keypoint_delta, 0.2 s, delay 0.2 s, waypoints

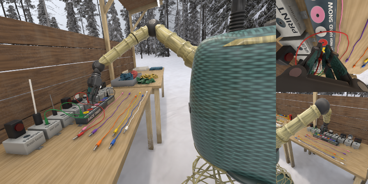R -345 255 883, -27 88 -38, 81 -1 -58, 12. Base. Camera 368, -2 26 97, 100 9 0

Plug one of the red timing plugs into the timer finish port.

R500521500510501493490502508 B500500500
